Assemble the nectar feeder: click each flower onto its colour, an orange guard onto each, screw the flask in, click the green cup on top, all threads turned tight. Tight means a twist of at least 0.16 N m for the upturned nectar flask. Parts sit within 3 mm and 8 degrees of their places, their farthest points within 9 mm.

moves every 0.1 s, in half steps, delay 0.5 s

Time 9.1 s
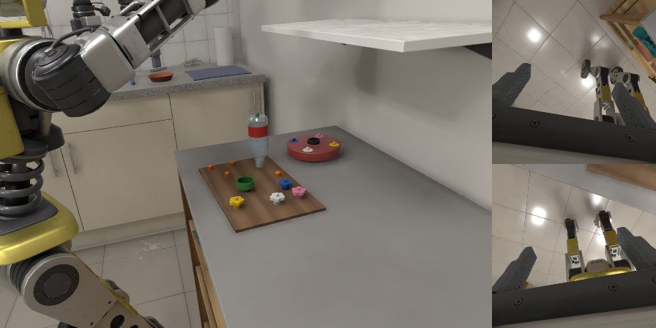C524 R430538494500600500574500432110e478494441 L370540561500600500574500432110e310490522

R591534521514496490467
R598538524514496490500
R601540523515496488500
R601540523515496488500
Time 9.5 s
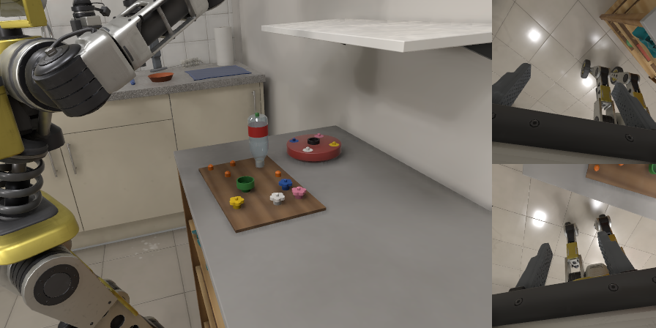C524 R436541496503600503574500433049e482497439 L370540561500600500574500432110e310490522

R600540525515498488500e527524468
R602538526517498487500e526524467
R600538525517496487500e525528468
R601538523515496488500e521528471
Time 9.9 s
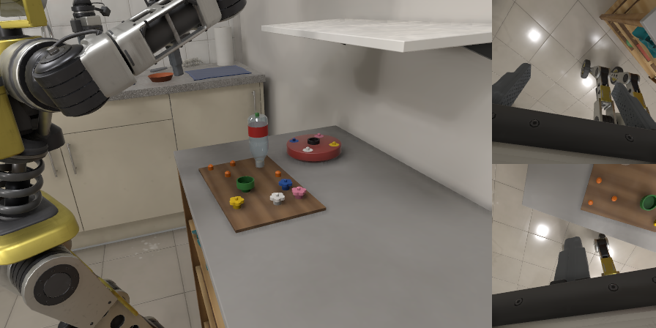C524 R456549501510599513576501435000e490503432 L370540561500600500574500432110e310490522

R603538524515496488500
R601536523515496488500
R600536525516496489500
R600538525516496489500
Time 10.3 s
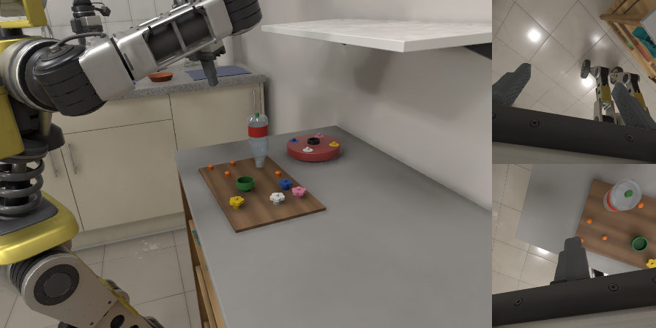C524 R478558506518595525578502437000e496509424 L370540561500600500574500432110e310490522

R601538523515498488500
R600538525516498486500
R598538524517496487500
R594540523516496489500
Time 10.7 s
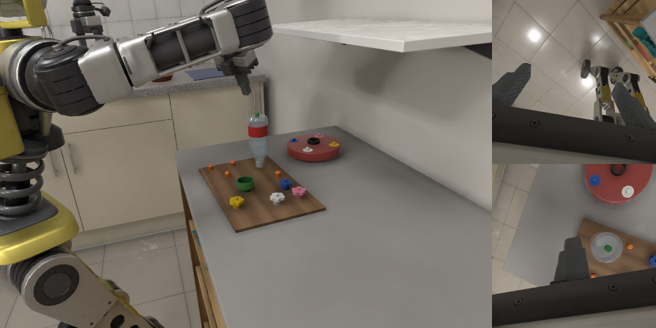C524 R498565511524591535580502440000e499514421 L370540561500600500574500432110e310490522

R588542522516496489500
R572550521515496488500
R555558518514498490500
R535558512513498491500
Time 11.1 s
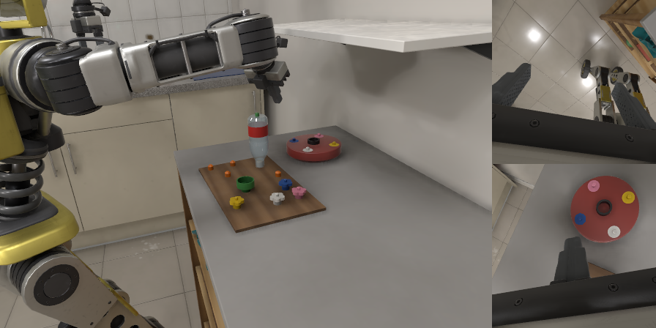C524 R523575517532582547582501442000e501524419 L370540561500600500574500432110e310490522

R516552508511498493500
R507540504
R501526503504500498500
R499512502
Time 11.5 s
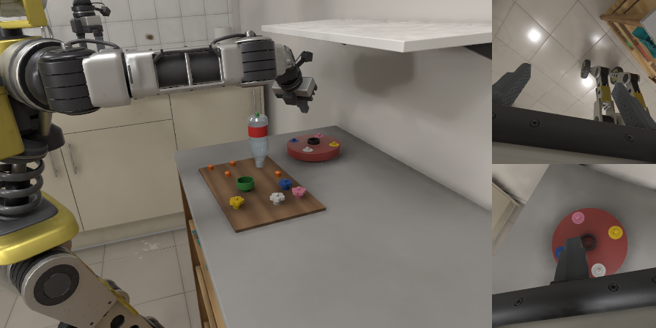C524 R541585521537574556584500445000e500533422 L370540561500600500574500432110e310490522

hold
hold
hold
R500504500
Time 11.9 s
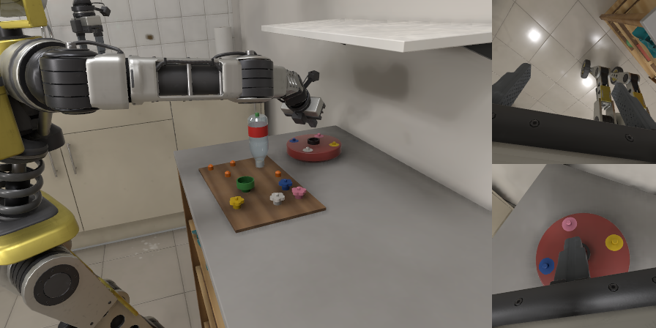C524 R545595522539569561584500446000e499539423 L370540561500600500574500432110e310490522

R500510500
R501518503
R501524503
R499530502
R502530501
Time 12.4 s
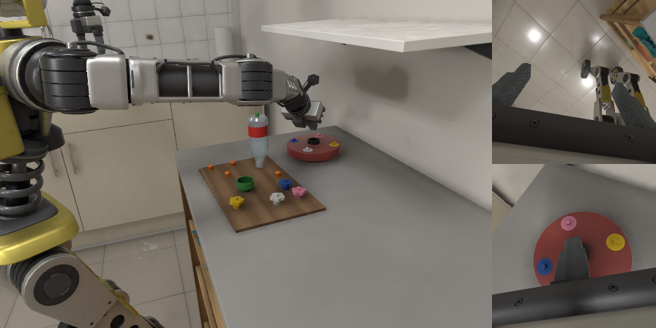C524 R545596522540568561584500446000e499540423 L370540561500600500574500432110e310490522

R502528501
R500524500
R501520494
R504514486
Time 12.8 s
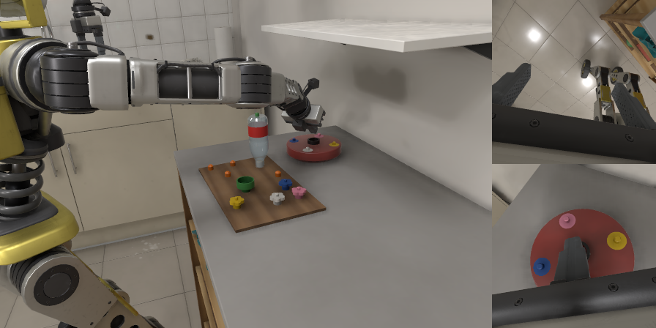C524 R545601522540568561584500446000e498542425 L370540561500600500574500432110e310490522

R506510471500504500500
R511512453497506501500
R517512431496508502500
R521512417496510502500 L504498498
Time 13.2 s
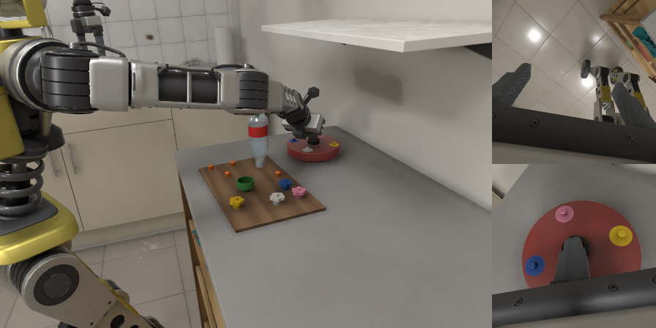C524 R545606522540568562584500446000e496545426 L370540561500600500574500432110e310490522

R524512413496512500500
R524512416496510500500
R523512418494510501500 L498500499
R523512415494512501500
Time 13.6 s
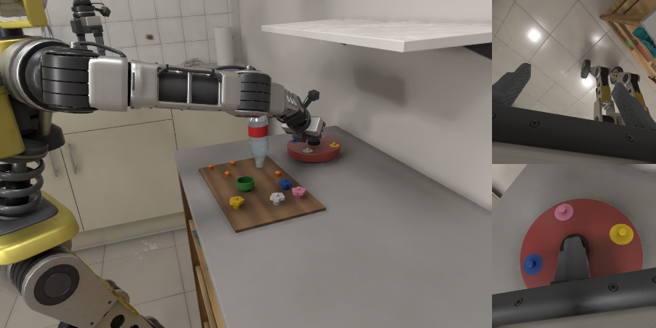C524 R545606520540567563584501445000e498545422 L370540562500600500574500432110e310490522

R523512415496512500500
R523512415497510501500
R523512415496510502500
R523512415494512501500
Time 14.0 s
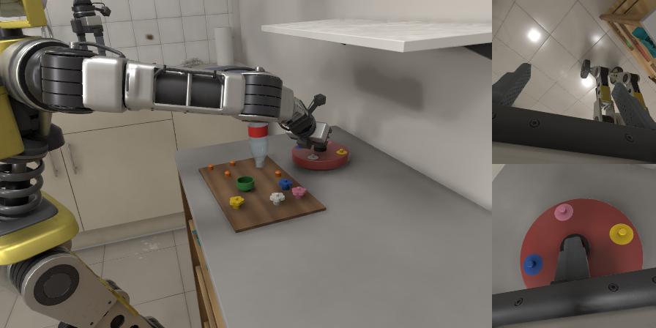C524 R548606504544567560581501441000e503543405 L370540561500600500574500432110e310490522

R525512414496512500500
R524512413496512500500
R525512412494512501500
R524512413494512501500
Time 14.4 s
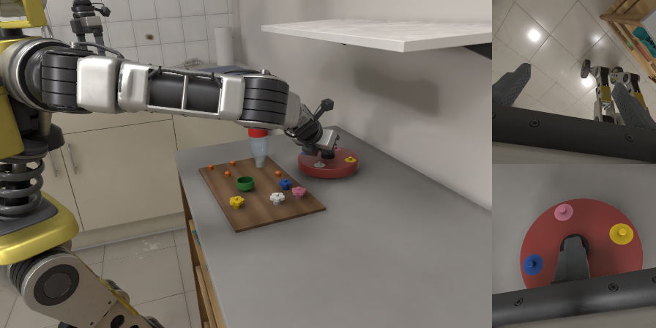C524 R551606489547567558577501436000e503542393 L370540561500600500574500432110e310490522

R524512413494512501500
R524512413496512500500
R524512413496512500500
R522512412494512501500
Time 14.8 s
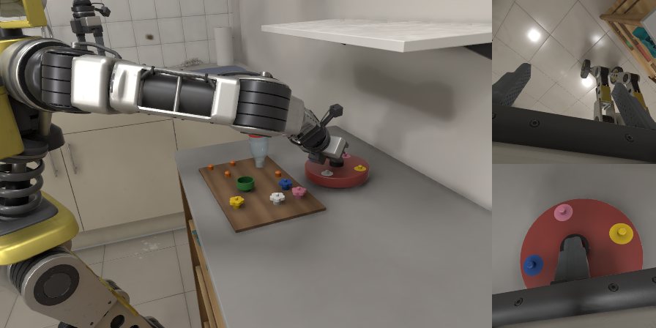C524 R555606475550567555573501432000e502541382 L370540561500600500574500432110e310490522

R520512411494512501500
R519512410496512500500
R516512411496512500500
R511512410494512501500
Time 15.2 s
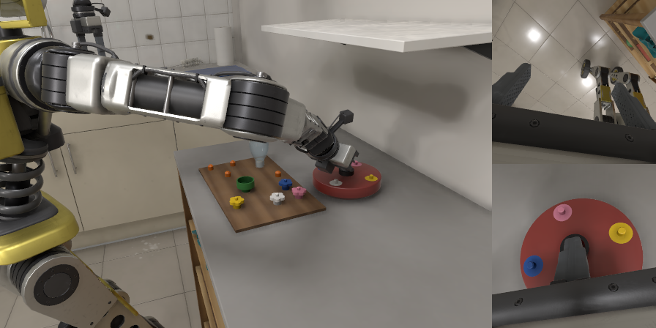C524 R558606461553567552569501428000e500539372 L370540561500600500574500432110e310490522

R506512412494512501500
R500512413496512502500
R492512415496512502500
R481512417494512501500
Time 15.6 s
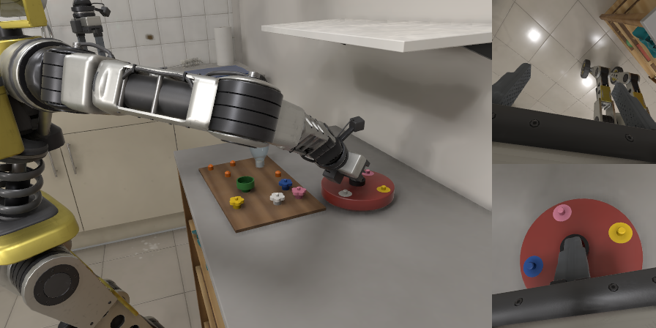C524 R561606446556567549565501424000e496537363 L370540561500600500574500432110e310490522

R468512423494512501500
R459512430496510502500
R452512437498510503500
R446512443498510503500
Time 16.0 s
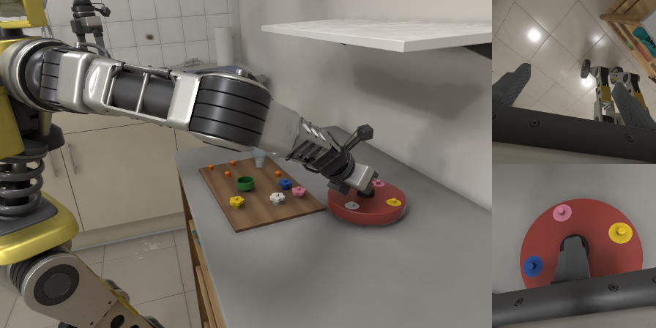C524 R561606432559567546561502420000e492534354 L370540561500600500574500432110e310490522

R448512455498508503500e470488469 Le498500499
R452512463497508505500e469502471 Le498500499
R454512469497506505500e464514468 Le498500499
R446512469498506503500e453526461 Le498500499
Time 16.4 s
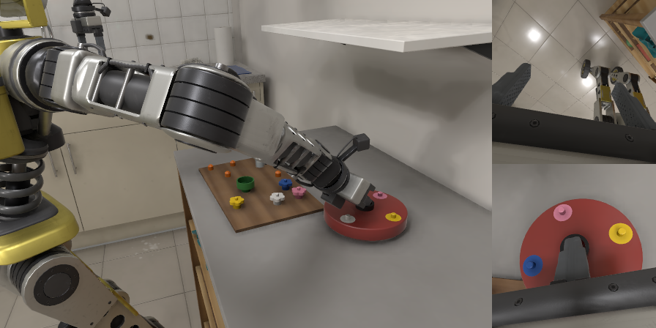C524 R555606419562567542555500417000e485530346 L370540561500600500574500432110e310490522

R437512468498506503500e441534458
R440512472499506506500e442536464
R451512476499506506500e450530471
R467510484
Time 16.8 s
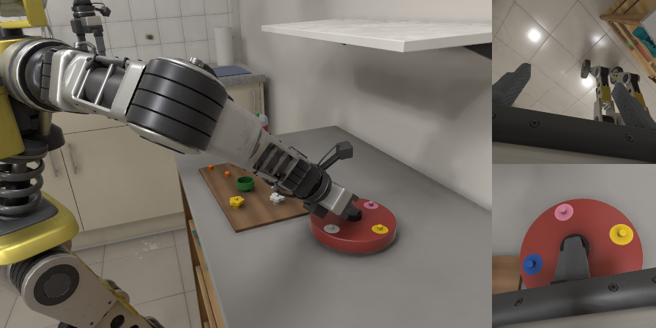C524 R546606412564567538551500414000e478530339 L370540561500600500574500432110e310490522

R479508492
R489504495
R494502499
R497498501
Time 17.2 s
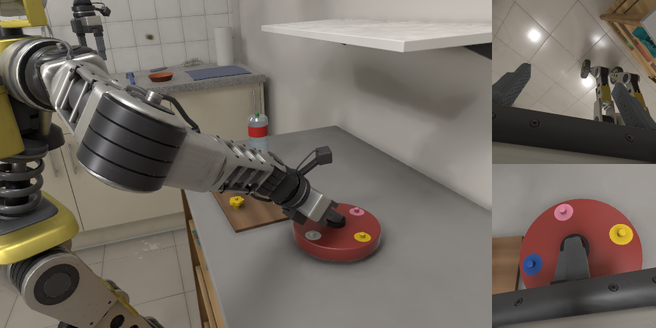C524 R537606407566567535547499412000e467537332 L370540561500600500574500432110e310490522

R500496500
R502496501
hold
hold
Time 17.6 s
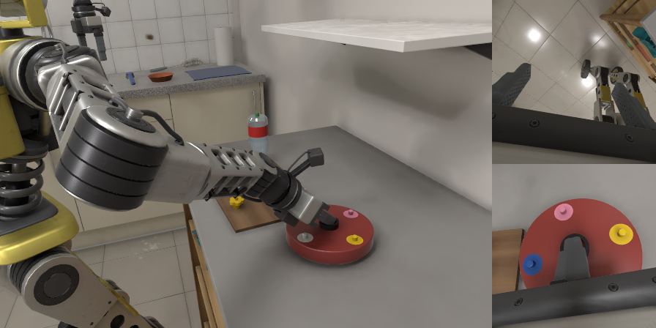C524 R535606406566567534546500411000e466537331 L370540561500600500574500432110e310490522

hold
R500494500
R500488500
R499480502499502502500
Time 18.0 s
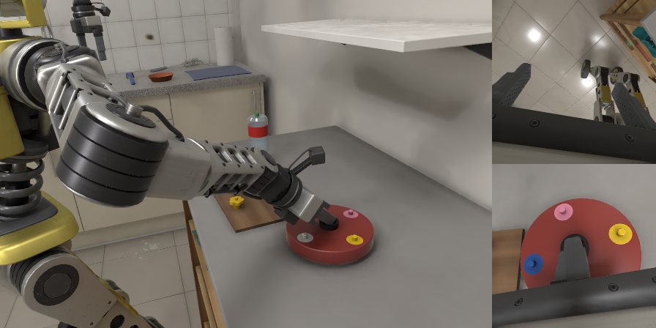C524 R535606406565568534546500411000e467536331 L370540561500600500574500432110e310490522

R497476505500502504515
R492476514500506507500
R487478520497508512539
R482486529496512518500
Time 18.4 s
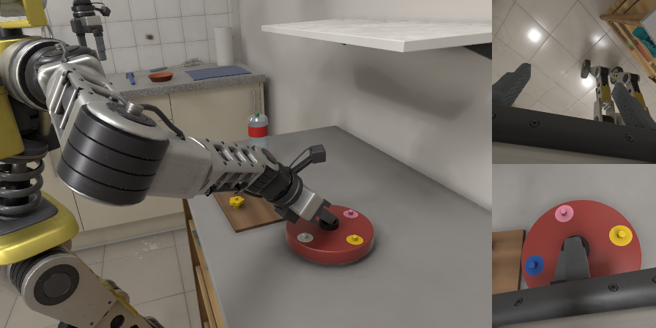C524 R535605406565568534546500411000e467536331 L370540561500600500574500432110e310490522

R478496536494514525510
R473502542495516527500
R470504545494518529500
R469504546493518531500
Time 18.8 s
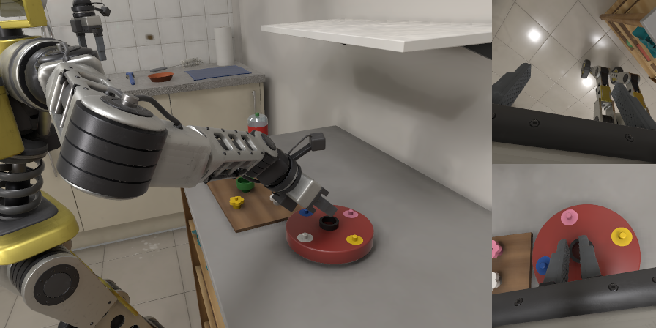C524 R533599409562572531543502410039e468534332 L370540561500600500574500432110e310490522

R469504546493518531500
R467504545493520531500
R467506545493520531500
R469506546495518530500
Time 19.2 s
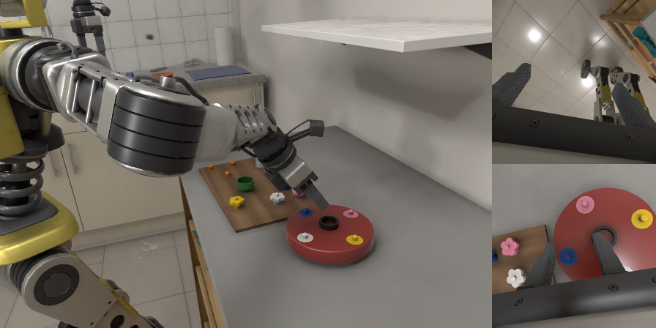C524 R528599417549585520531505405049e479532340 L370540561500600500574500432110e310490522

R467506545495518530500e538482564 Le500500500
R468508544494518529500
R471508543493516526500
R474512533495512523500
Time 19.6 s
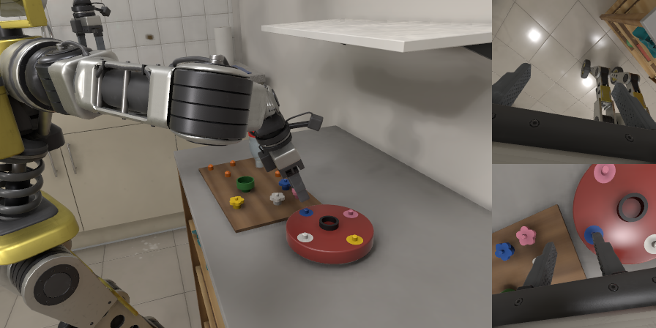C524 R520600427530595509515505401049e491530354 L370540561500600500574500432110e310490522

R481510526497510517500
R489508517498506511500
R494508510500504507500
hold
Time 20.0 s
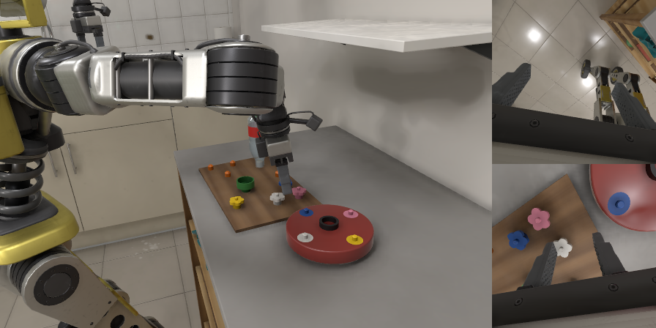C524 R513602437510600502501502400049e499526367 L370540561500600500574500432110e310490522

R499500502500500500500
hold
R500500500
hold
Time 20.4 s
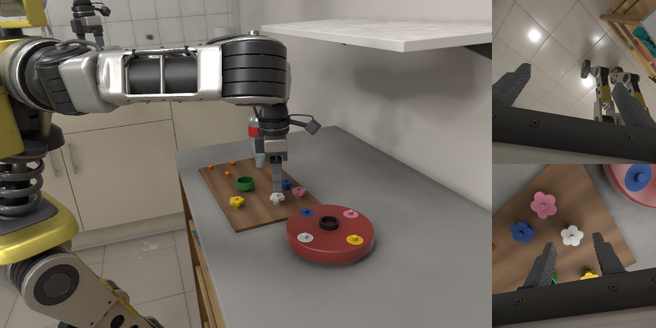C524 R511604441500600500495500400049e501526373 L370540561500600500574500432110e310490522

R501504498
R500508500
R502516501
R502522501
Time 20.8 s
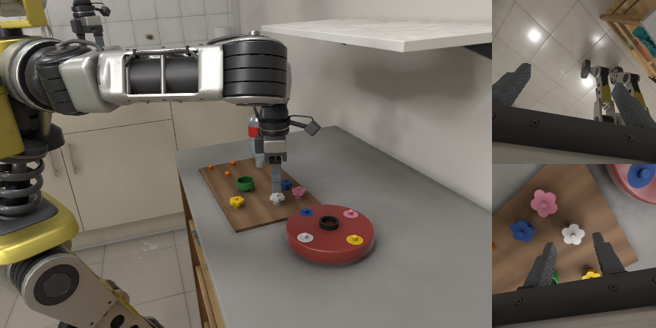C524 R510604441500600500495500400049e501526374 L370540561500600500574500432110e310490522

R500526500
R500528500
R500526500
R502522501
R502516501
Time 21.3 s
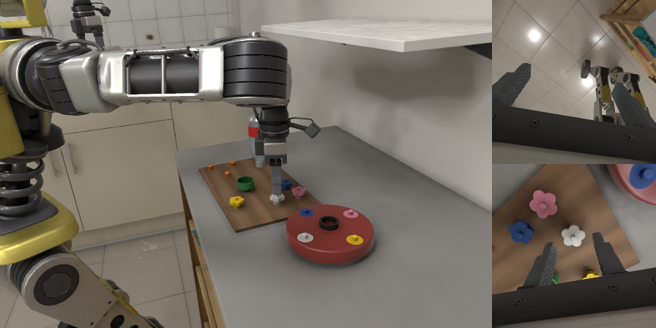C524 R511606441500600500495500400049e501527374 L370540561500600500574500432110e310490522

R499510502
hold
hold
R500500500500500500460
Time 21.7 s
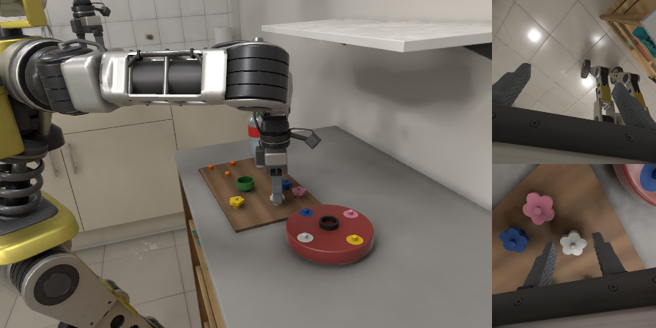C524 R511612441500600500495500400049e502529376 L370540561500600500574500432110e310490522

R501500498500500500460
R500500500500500500468
hold
R500498500
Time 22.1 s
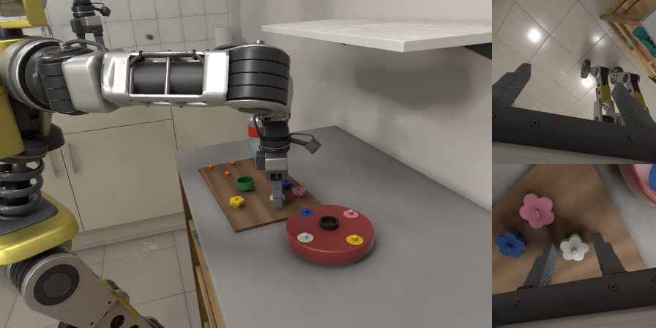C524 R511614442500600500495500400049e502530376 L370540561500600500574500432110e310490522

R500494500
R499486497
R502480489
R505476477
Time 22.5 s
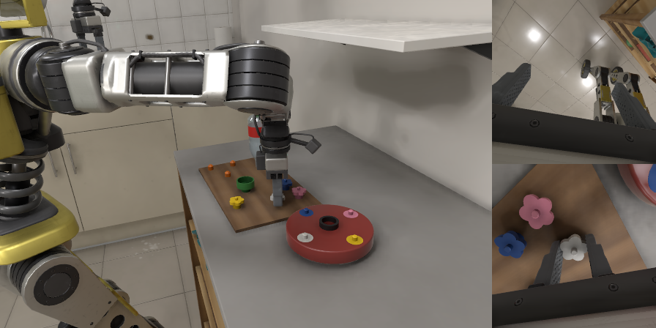C524 R511614442500600500495500400032e502530376 L370540561500600500574500432110e310490522

R509472459
R514470440
R518474422
R521478407
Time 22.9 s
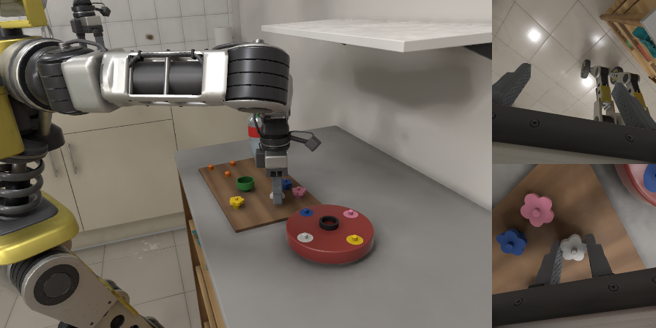C524 R511612441500600500496500400032e502529376 L370540561500600500574500432110e310490522

R523480399
R523482399
R521486407
R518492419
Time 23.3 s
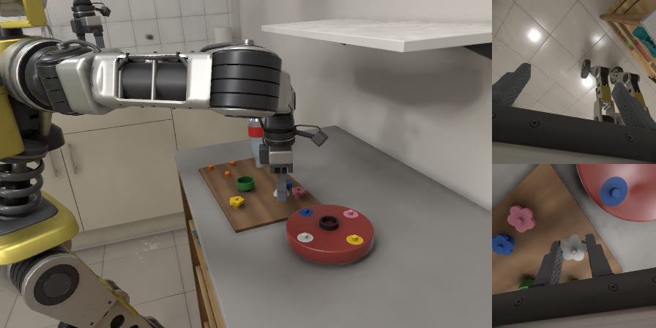C524 R514605428500600500495500400032e496529361 L370540561500600500574500432110e310490522

R514498436e462516467
R510500454e474514477
R506504475
R502506489
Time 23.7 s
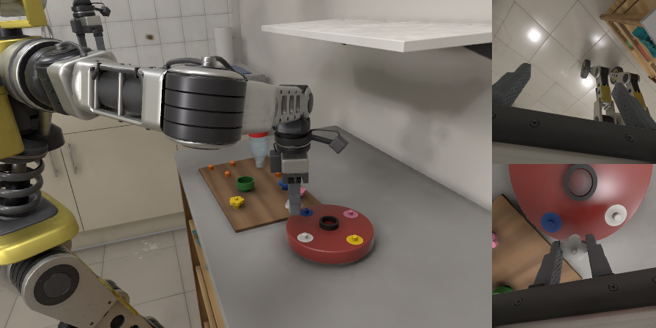C524 R518601407500600500496500400032e484531345 L370540561500600500574500432110e310490522

hold
hold
R500500500
hold
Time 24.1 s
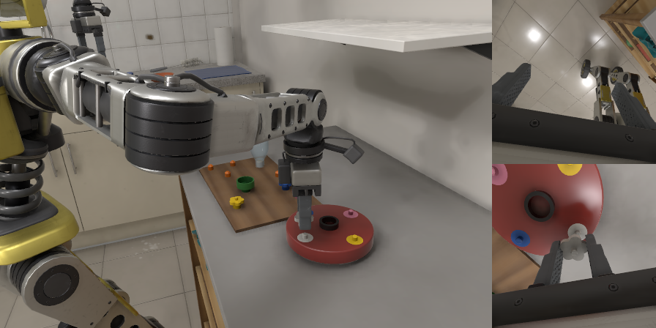C524 R521601396500600500496500400032e478533339 L370540561500600500574500432110e310490522

hold
R500504500
R500508500
R500510500
R500512500
R500516500
R500518500
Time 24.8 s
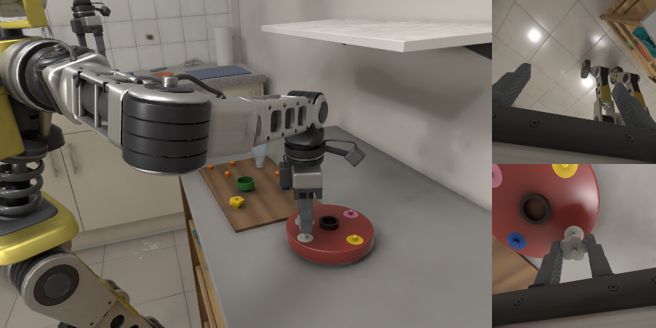C524 R521602396500600500496500400032e478533339 L370540561500600500574500432110e310490522

R500520500
R500524500
R500524500
R500522500
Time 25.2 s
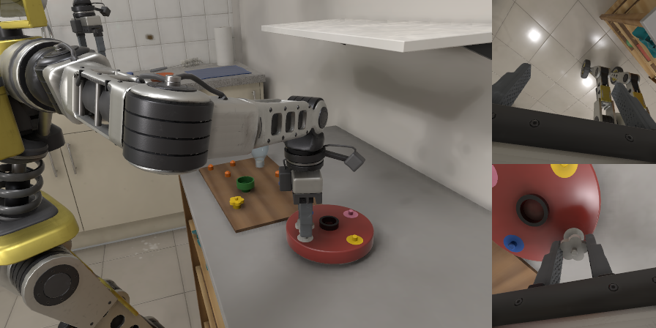C524 R521604396500600500496500400032e479533339 L370540561500600500574500432110e310490522

hold
hold
hold
R498512499
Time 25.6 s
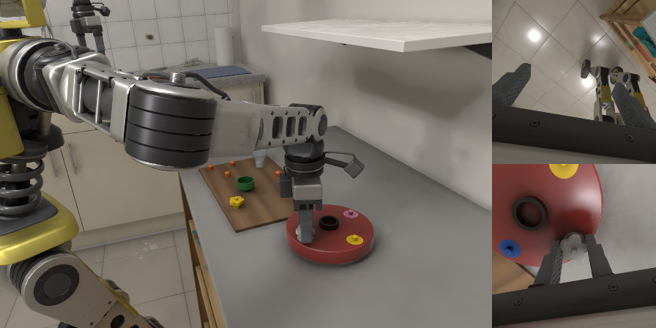C524 R521607396501600500496500400032e480533340 L370540561500600500574500432110e310490522

R498502499502500501516
R498500499
hold
hold
hold
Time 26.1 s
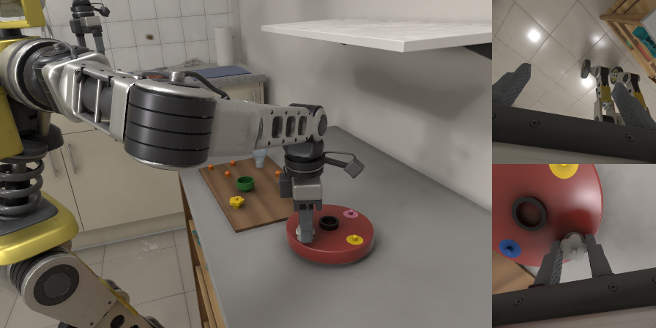C524 R521607396501600500496500400032e479533340 L370540561500600500574500432110e310490522

R502494501
R501488503
R500480504
R499472509500504500503
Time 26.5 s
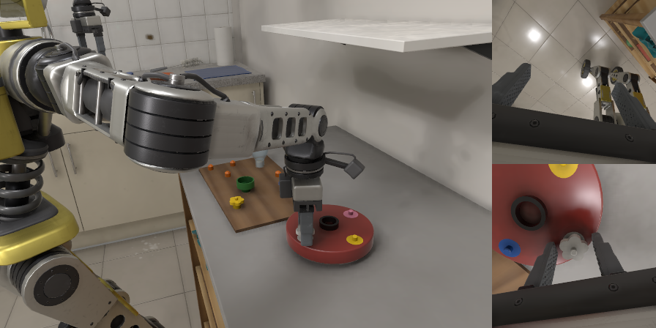C524 R521607396500600500496500400048e479533340 L370540561500600500574500432110e310490522

R502468523500506500500
R503470540499508502500
R503476559499512502500
R504484576500516500500
R504492588500518500500
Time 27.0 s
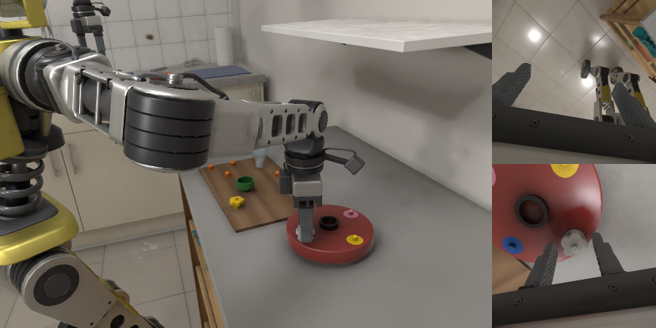C524 R521604396500600501495501400048e479533340 L370540561500600500574500432110e310490522

R504502595500518500500
R507510599500518500500e551480584
R505516598500518500500e546480588
R505520593501516498500e539488585
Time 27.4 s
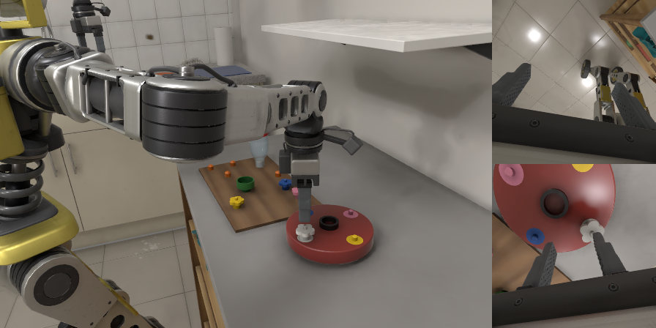C524 R521598406500600500487500401051e486531347 L370540561500600500574500432110e310490522

R505524583501514498500e530498580
R504524566501512498500e521502568
R501522550500510500500e513504551
R500518533502506501500e508504533
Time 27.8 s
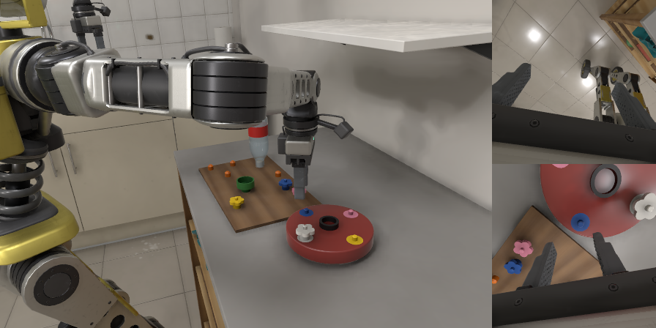C524 R523599427499600500474500404051e498526365 L370540561500600500574500432110e310490522

R501512517e504504519
R501506506e502502508
R501502503501500498500
hold
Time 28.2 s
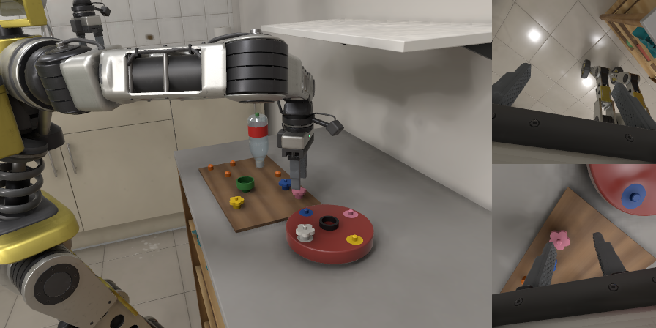C524 R523604444500600499464500407051e503527380 L370540561500600500574500432110e310490522

hold
R501504498
R501510498
R503518499
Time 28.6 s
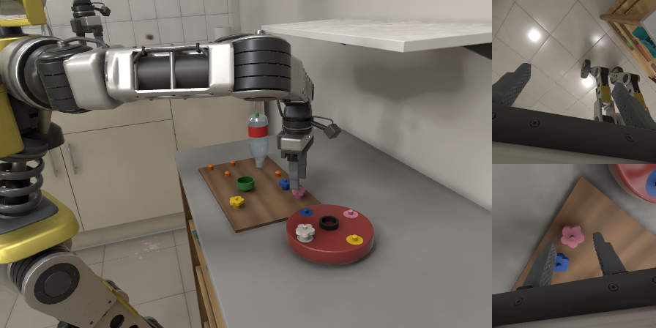C524 R524606447499600500462500408051e503527383 L370540561500600500574500432110e310490522

R502524501
R500528500
R500526500
R500518500
